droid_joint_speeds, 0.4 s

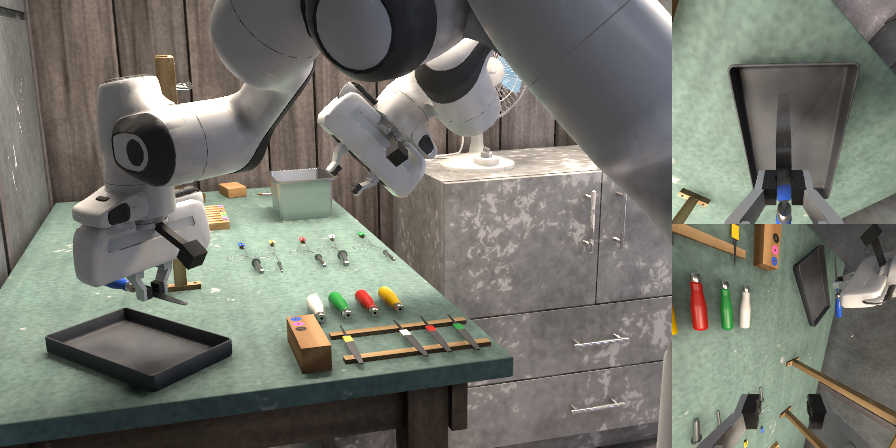R joints 3 32 34 103 29 12 29, 698 45 207, 35 61 -71, 35 61 71, 39. L joints -22 41 24 87 -16 53 6, 774 389 103, 3 -4 -100, 0 100 -4, 11. Camera -42 993 424, 61 -76 -24, -78 -62 -3

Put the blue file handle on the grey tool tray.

[0.00, 0.00, 0.00, 0.00, 0.00, 0.00, 0.00, 0.52, 0.07, 0.14, -0.10, -0.05, -0.09, -0.10, 0.08, 1.00]
